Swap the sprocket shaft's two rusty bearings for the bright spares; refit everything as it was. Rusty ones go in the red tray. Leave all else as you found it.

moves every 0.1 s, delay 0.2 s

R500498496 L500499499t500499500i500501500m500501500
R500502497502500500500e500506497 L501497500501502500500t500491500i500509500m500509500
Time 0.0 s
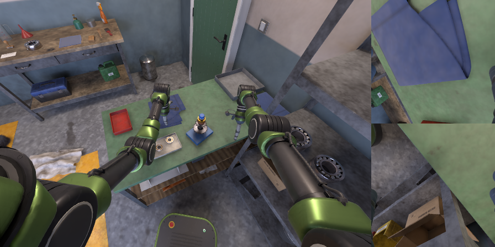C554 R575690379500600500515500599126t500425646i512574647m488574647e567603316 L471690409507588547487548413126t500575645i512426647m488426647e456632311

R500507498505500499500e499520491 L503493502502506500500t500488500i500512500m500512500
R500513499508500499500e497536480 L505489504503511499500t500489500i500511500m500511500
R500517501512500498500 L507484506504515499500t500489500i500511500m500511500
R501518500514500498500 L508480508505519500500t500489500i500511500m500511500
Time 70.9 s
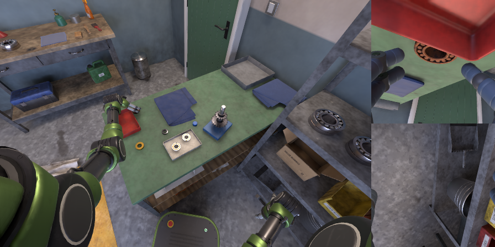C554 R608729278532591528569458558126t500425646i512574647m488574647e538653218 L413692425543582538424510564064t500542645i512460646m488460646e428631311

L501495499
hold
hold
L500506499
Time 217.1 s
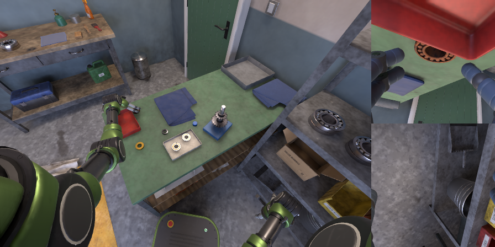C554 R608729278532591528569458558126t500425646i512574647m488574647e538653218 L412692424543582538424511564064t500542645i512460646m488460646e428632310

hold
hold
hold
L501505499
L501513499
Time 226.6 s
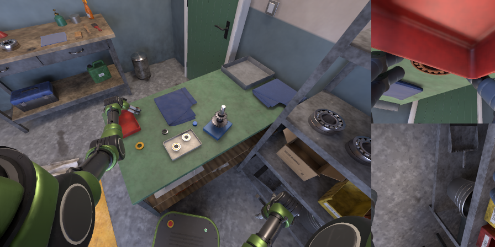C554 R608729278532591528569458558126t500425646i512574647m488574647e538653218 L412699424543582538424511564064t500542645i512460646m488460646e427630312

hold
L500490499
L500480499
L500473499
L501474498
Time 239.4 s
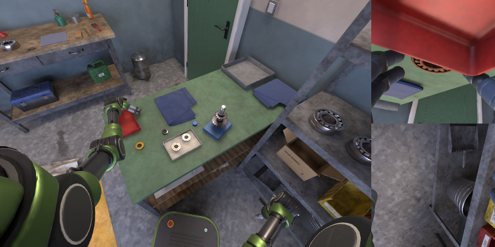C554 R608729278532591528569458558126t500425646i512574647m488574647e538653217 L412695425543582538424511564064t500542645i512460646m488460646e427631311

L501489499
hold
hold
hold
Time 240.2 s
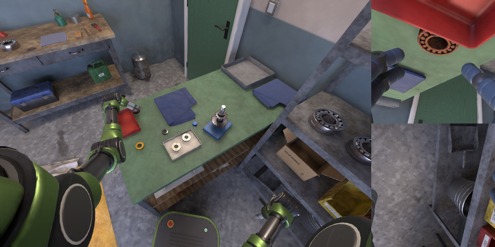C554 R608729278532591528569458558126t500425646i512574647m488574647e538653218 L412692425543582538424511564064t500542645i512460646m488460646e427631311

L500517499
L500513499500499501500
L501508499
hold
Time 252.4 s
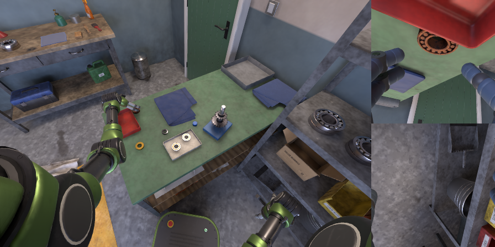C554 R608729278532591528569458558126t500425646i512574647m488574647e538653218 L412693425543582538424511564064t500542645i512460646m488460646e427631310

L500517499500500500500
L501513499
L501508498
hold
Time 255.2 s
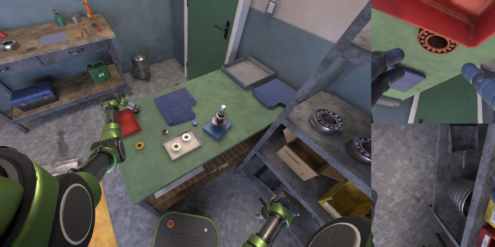C554 R608729278532591528569458558126t500425646i512574647m488574647e538653218 L412690425544582538424511564064t500542645i512460646m488460646e427631310

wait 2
L501506499
L501513499
L501519499
L501519499
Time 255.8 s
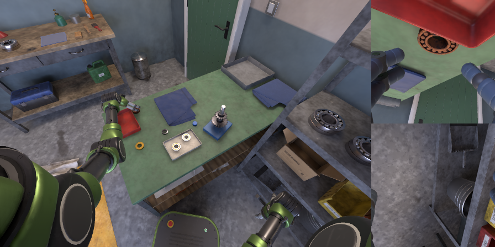C554 R608729278532591528569458558126t500425646i512574647m488574647e538653218 L412692425544582538424511564064t500542645i512460646m488460646e427631311

L500517498
L500513498
L500508498
hold
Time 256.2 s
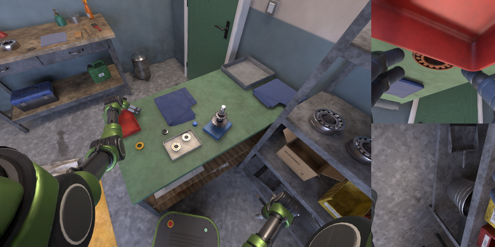C554 R608729278532591528569458558126t500425646i512574647m488574647e538653218 L412698425544582538424511564064t500542645i512460646m488460646e427630312

hold
hold
L501490499
L501481499
L500474499
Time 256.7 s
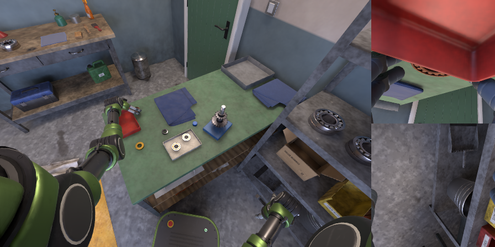C554 R608729278532591528569458558126t500425646i512574647m488574647e538653218 L412698425544582538424511564064t500542645i512460646m488460646e427630312

L500474499
L500481499
L501488499
L501495499
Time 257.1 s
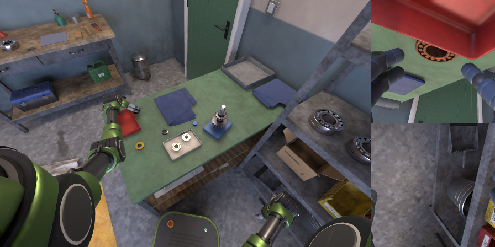C554 R608729278532591528569458558126t500425646i512574647m488574647e538653218 L412692425544582538424511564064t500542645i512460646m488460646e427631310

hold
hold
L500506499500500501500
L500513499
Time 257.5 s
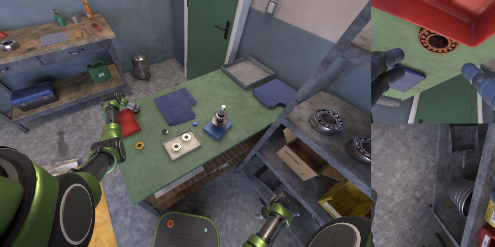C554 R608729278532591528569458558126t500425646i512574647m488574647e538653218 L413690425544582538424511564064t500542645i512460646m488460646e428631310

L500519499
L500519499
L501517499
L501513498
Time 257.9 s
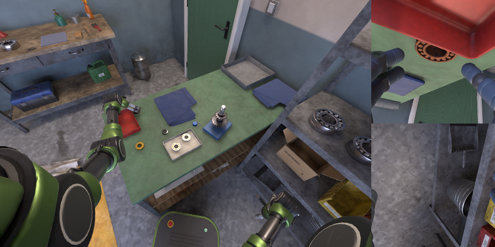C554 R608729278532591528569458558126t500425646i512574647m488574647e538653218 L412696425543582538424511564064t500542645i512460646m488460646e427630311

L501508498
hold
hold
hold
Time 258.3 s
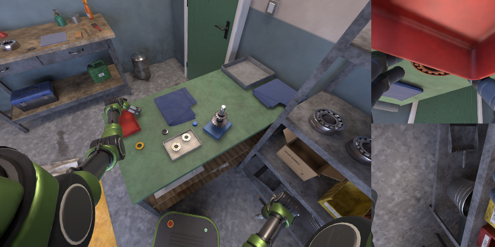C554 R608729278532591528569458558126t500425646i512574647m488574647e538653218 L412699425543582538424511564064t500542645i512460646m488460646e427630312

L500490499
L500481499
L500474499
L501474499
L501480499
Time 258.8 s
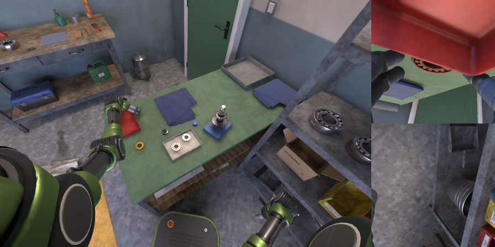C554 R608729278532591528569458558126t500425646i512574647m488574647e538653217 L412695425543582538424510564064t500542645i512460646m488460646e427631311

hold
hold
hold
hold
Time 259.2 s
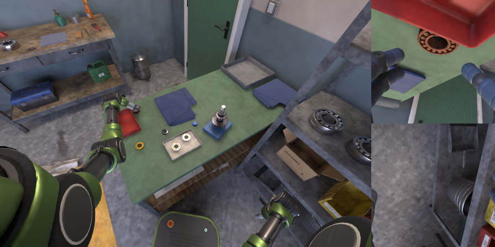C554 R608729278532591528569458558126t500425646i512574647m488574647e538653218 L412690425543582538424511564064t500542645i512460646m488460646e428632310

L500506499
L500513499
L500519498
L500519498
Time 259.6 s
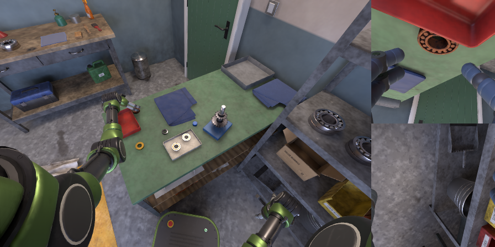C554 R608729278532591528569458558126t500425646i512574647m488574647e538653218 L412693425543582538424511564064t500542645i512460646m488460646e427631311

L500517499
L500513499
L500508499
hold
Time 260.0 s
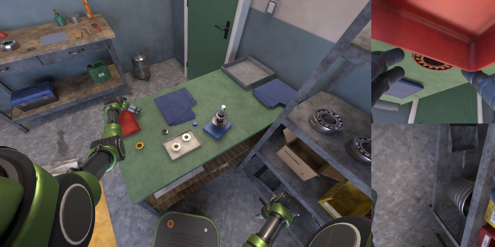C554 R608729278532591528569458558126t500425646i512574647m488574647e538653218 L412698425543582538424511564064t500542645i512460646m488460646e427630312

hold
hold
L501490499
L501481499
L501474499
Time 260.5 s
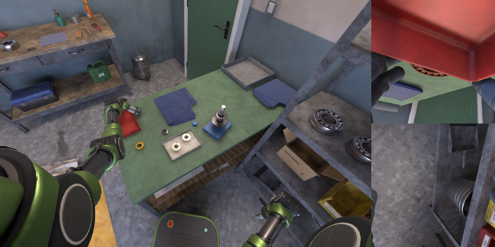C554 R608729278532591528569458558126t500425646i512574647m488574647e538653218 L412698425543582538424510564064t500542645i512460646m488460646e427630312

L501474498
L501480498
hold
hold
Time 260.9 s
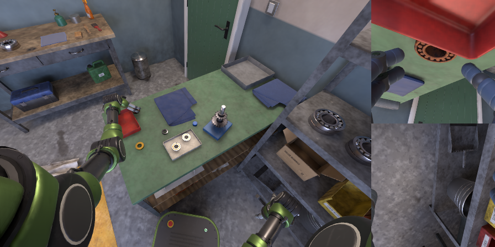C554 R608729278532591528569458558126t500425646i512574647m488574647e538653218 L412691425543582538424510564064t500542645i512460646m488460646e428632310

hold
hold
L500506499
L500513500
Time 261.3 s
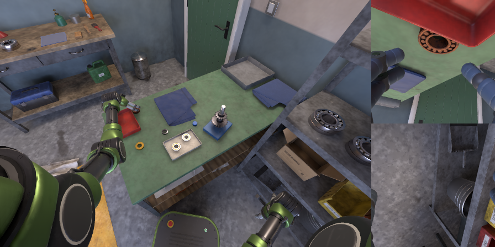C554 R608729278532591528569458558126t500425646i512574647m488574647e538653218 L412690424543582538424511564064t500542645i512460646m488460646e428632310

L500519500
L501520499
L501517499
L501513498
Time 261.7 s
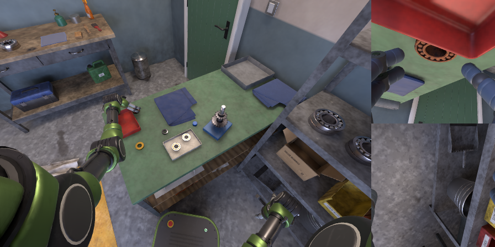C554 R608729278532591528569458558126t500425646i512574647m488574647e538653218 L412695425543582538424511564064t500542645i512460646m488460646e427630312

L500507499
L500503499
L500500499
hold
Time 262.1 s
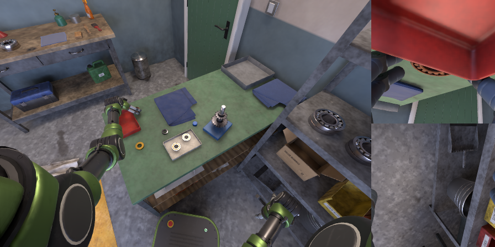C554 R608729278532591528569458558126t500425646i512574647m488574647e538653218 L412699425543582538424511564064t500542645i512460646m488460646e427629312

hold
L501490499
L501481499
L501473499
L501474498
L500481499
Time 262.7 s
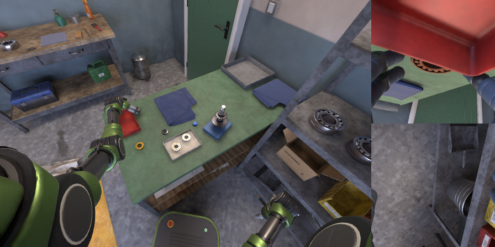C554 R608729278532591528569458558126t500425646i512574647m488574647e538653217 L412695425543582538424510564064t500542645i512460646m488460646e427631311

L500489499
hold
hold
hold
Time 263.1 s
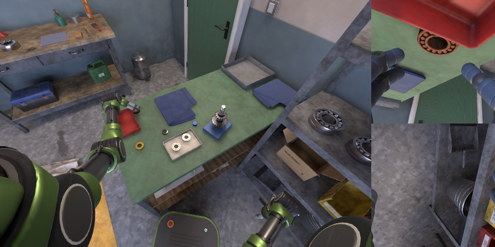C554 R608729278532591528569458558126t500425646i512574647m488574647e538653218 L412690425543582538424510564064t500542645i512460646m488460646e428631310

L500505499500500499500
L500512499
L500518499
L500520499
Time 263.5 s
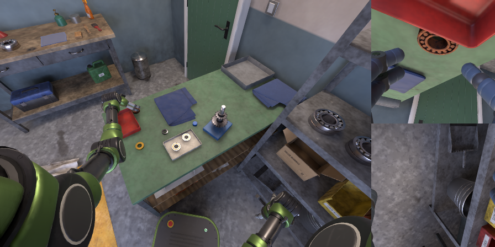C554 R608729278532591528569458558126t500425646i512574647m488574647e538653218 L412692425544582537424511564064t500542645i512460646m488460646e427631311

L501518498
L501514498
hold
hold
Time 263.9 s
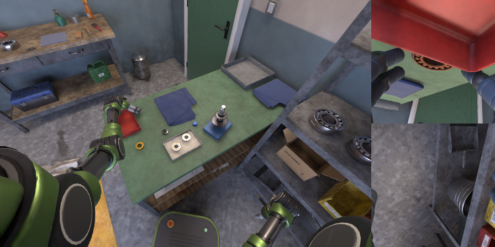C554 R608729278532591528569458558126t500425646i512574647m488574647e538653217 L412698425544582537424511564064t500542645i512460646m488460646e427630312

L500500499
hold
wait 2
L500490499
L500481499
